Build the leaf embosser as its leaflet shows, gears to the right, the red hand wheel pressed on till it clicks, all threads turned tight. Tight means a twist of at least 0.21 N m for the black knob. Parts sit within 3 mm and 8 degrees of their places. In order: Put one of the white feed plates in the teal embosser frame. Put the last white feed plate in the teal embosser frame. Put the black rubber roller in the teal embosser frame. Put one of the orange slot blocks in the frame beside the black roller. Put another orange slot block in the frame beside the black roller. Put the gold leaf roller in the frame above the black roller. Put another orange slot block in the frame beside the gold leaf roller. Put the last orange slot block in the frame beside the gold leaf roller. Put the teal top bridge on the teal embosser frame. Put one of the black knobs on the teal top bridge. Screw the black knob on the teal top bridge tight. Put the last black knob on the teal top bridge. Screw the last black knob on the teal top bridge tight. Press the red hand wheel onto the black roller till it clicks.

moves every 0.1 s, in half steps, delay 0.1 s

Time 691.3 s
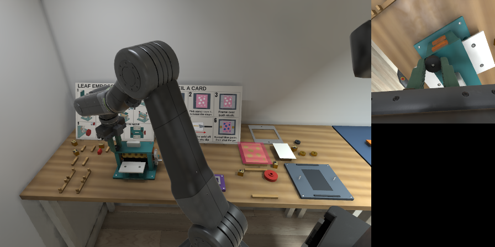C534 R428645412500600500564500577025e480539351

R500500500500606500500
R500500500500606500500
R500500500500606500500
R501500502500606500500
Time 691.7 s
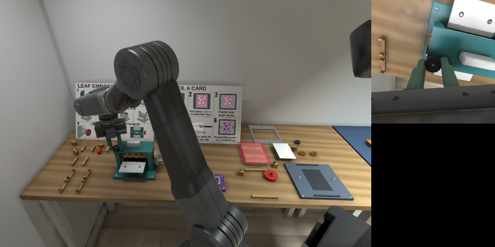C534 R428645412500600500599500517025e479539351

R501500502500606500500
R501500502500606500500
R501500502500606500500
R503500501500598500500
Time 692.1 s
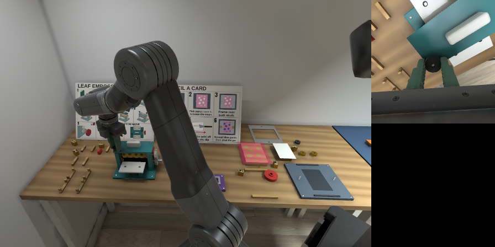C534 R428645412500600500574500433025e479539352

R503500501500562500500
R503500501500524500500
hold
hold
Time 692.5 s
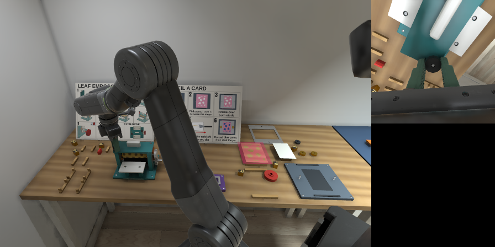C534 R428645412500600500554500416025e479539352

R503500501502504499510
hold
hold
hold
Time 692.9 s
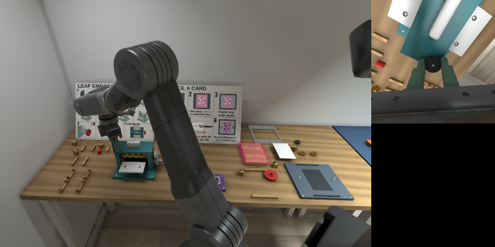C534 R428645412500600500553500415035e479539352

hold
R501498497
hold
hold
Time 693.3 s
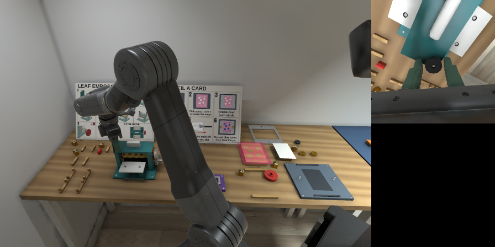C534 R428645412500600500552500415035e479539351

hold
R504462500500498500500
R507428500500494500500
R527420503500484500500
R549432508498476501500
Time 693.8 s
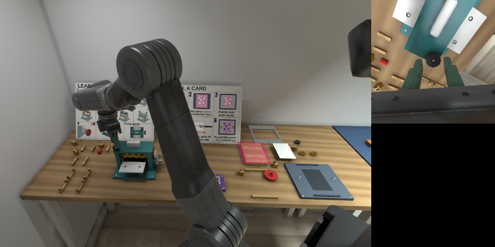C534 R428637412500600500554500416035e482537349

R576458515498474501500
R596488520500474500500
R606506521500474500500
R608514522500474500500
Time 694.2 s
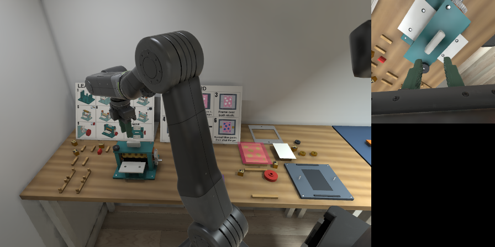C534 R447628416500600500571500430035e495532346

R607516520502474499500
R606514521502474499500
R606514521501474497500
R606516521501474497500
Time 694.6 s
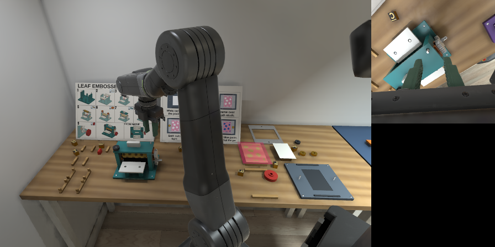C534 R470632421499600500584500445035e503531346

R606516521500474500500
R606516521500474500500
R606516521502474499500
R606516521501474497500
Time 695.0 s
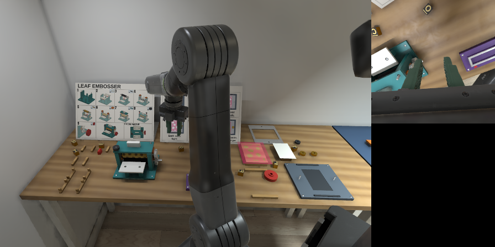C534 R494635426499600500593501463035e509530348

R606516521501474497500
R606516521500472500500
R606516521500472500500
R606516521501474497500
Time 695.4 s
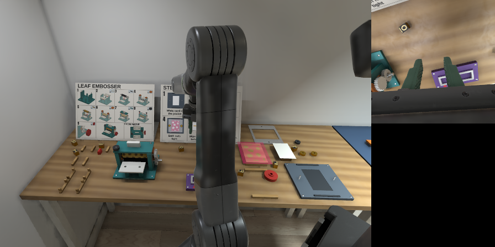C534 R517639431499600500599501484035e515532354

R604516522501474497500
R604514522502474499500
R606516521502474499500
R606516521501474497500
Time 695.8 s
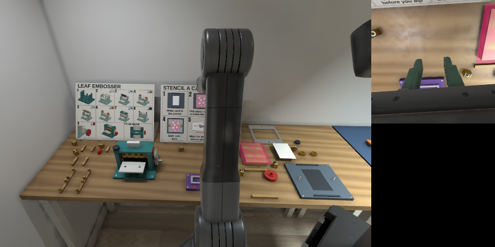C534 R540643436499600500600501504035e523534362

R604516522501474497500
R603514521501474497500
R603514521500474500500
R603516521500474500500
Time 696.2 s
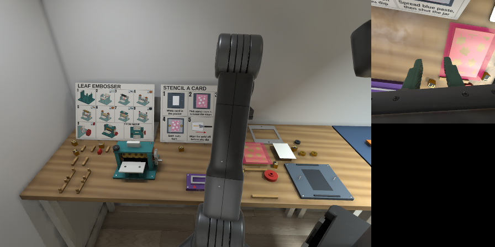C534 R564646441500600500597500524035e533540371

R606516521501474497500
R604514522501474497500
R603516521502474499500
R604516520502474499500
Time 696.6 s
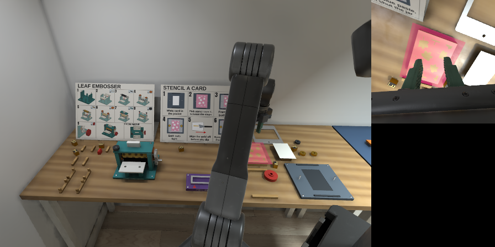C534 R587650446500600500590500543035e545547379

R604514520502474499500
R603514521500474500500
R603516521499474498500
R603516521501474497500
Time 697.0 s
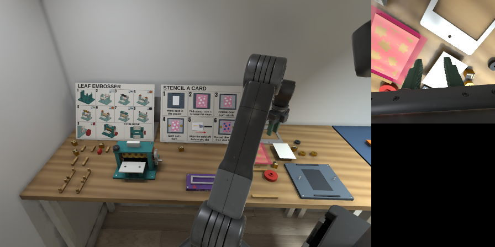C534 R611654451499600500580501560035e558559387

R603516521502474499500
R603516521502474499500
R600524520502474499500
R590530519502474499500
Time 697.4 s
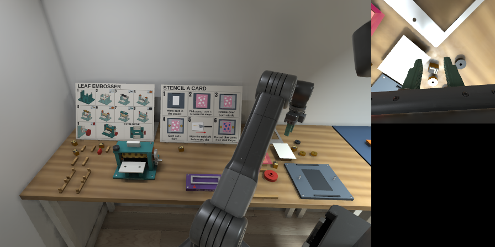C534 R634658456500600500566500575035e573575394

R568532513500478500500
R542528508499484498500
R518516503501492497500
hold
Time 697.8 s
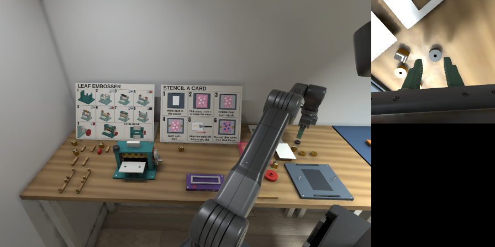C534 R647665459500600499554501584035e580588398

R499498498
hold
R499504498
R497524499500502500500
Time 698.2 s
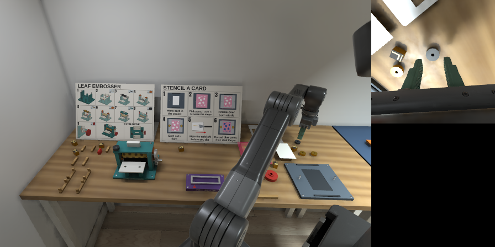C534 R648665459500600500554500584035e580588397

R497544499500504500500
R497546499
R499536498
R499520498
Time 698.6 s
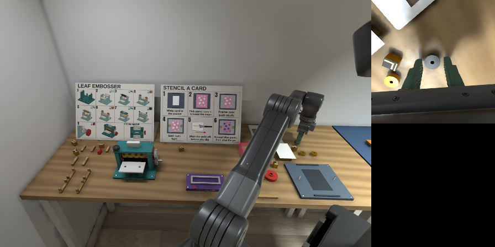C534 R648674459500600500555500583035e581592399

hold
hold
R496498498500500500481
hold
hold
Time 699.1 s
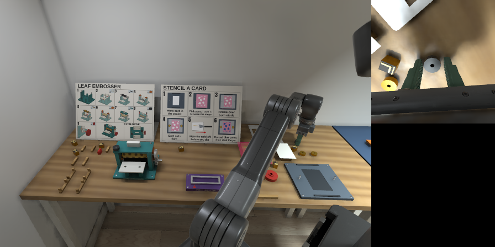C534 R648675458500600500555500583035e581592399

hold
hold
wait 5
R496498498
hold
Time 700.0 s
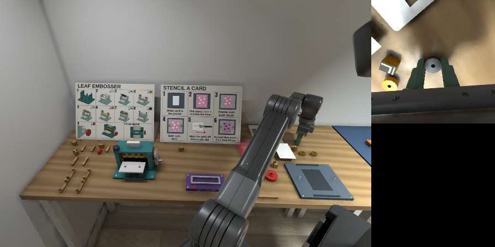C534 R648675459500600500555500583026e581592399

hold
hold
R497464499500496500500
R492430498500488500500
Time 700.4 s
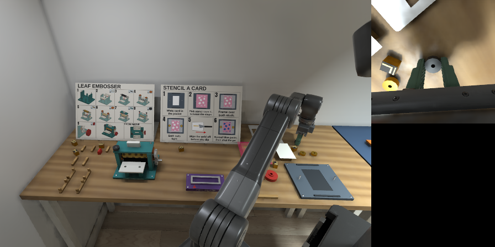C534 R647675458500600499555501584026e580590398

R475418494502476499500
R452428489500468500500
R428446484500464500500
R410466481500464500500
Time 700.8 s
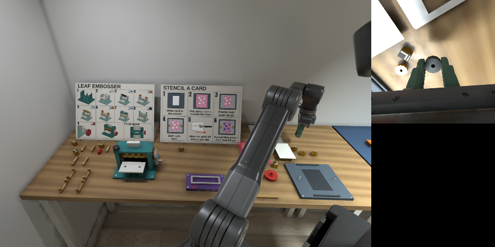C534 R640658457500600500537500593026e572575394

R402478479500464500500
R399482478498464501500
R399484478498464501500
R399484478500462500500
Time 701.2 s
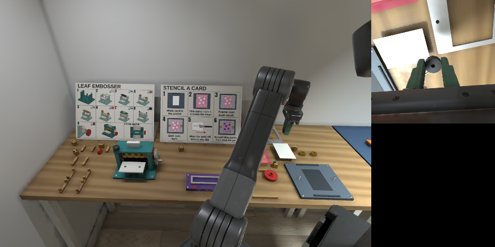C534 R618654453500600500510500599026e559559387

R399484478501462502500
R399486478499464503500
R399486478498464501500
R399484478500464500500
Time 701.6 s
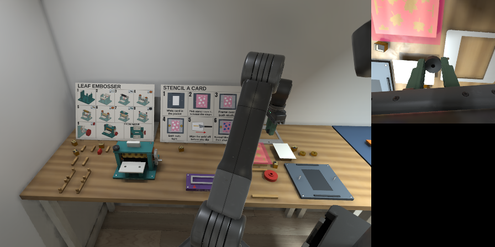C534 R596651448500600500481500598026e546549380

R399484478500464500500
R399484478500464500500
R399486478500464500500
R401486477501464502500
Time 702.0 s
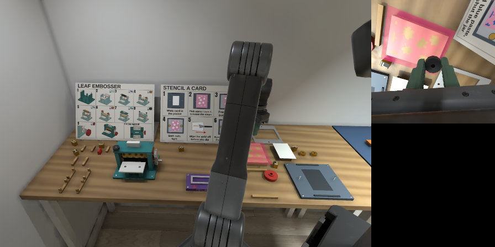C534 R576648445501600500458500591026e537542375

R402484479499464503500
R400484480498464501500
R399486478500464500500
R399486478500464500500
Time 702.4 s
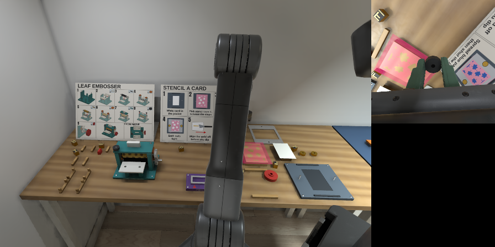C534 R551645440501600500432500573026e524536365

R401484477501462502500
R401484477499462503500
R401484477498464501500
R399486478500464500500
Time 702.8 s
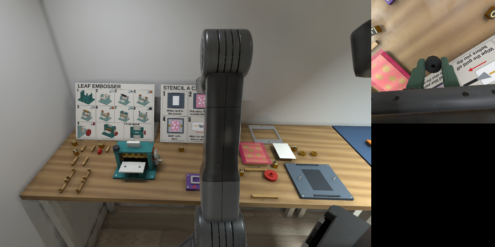C534 R529642435500600500414500550026e517533357

R399486478501464502500
R399486478499464503500
R402484479498464501500
R400484480500464500500
